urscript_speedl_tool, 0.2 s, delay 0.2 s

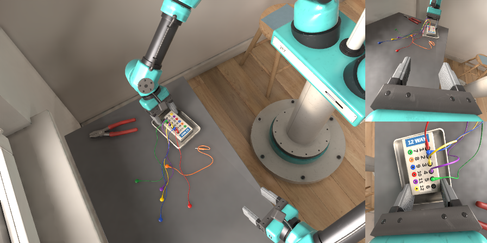R -143 989 544, 37 85 -38, -73 1 -68, 60. L 128 900 209, -66 27 70, 73 0 69, 65. Camera 1016, -8 88 46, 100 9 0

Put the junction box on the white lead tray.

speedl(in_tool([0.003, -0.002, 0.002, -0.01, 0.00, -0.02]), a=5) # right
rq_move(66) # right
speedl(in_tool([0.000, 0.000, 0.000, 0.00, 0.00, 0.00]), a=5) # left
rq_move(79) # left
